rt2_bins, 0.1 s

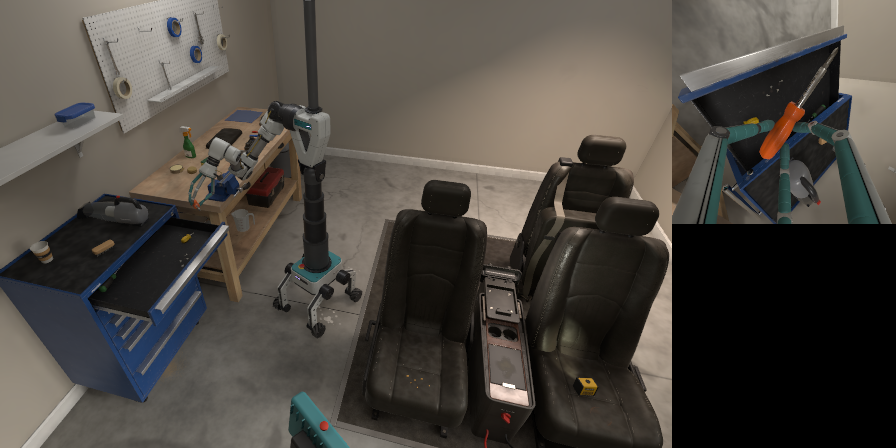R 618 -207 703, 61 -8 -79, 71 -39 59, 33, tips 0 -23 202, 15 13 203, -22 14 202. Base. Camera 1363 1315 1748, -61 -51 -60, -64 76 0

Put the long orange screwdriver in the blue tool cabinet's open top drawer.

0 142 123 120 128 136 122 229 128 128 128 128 128 128 128 128 128 128 128 128
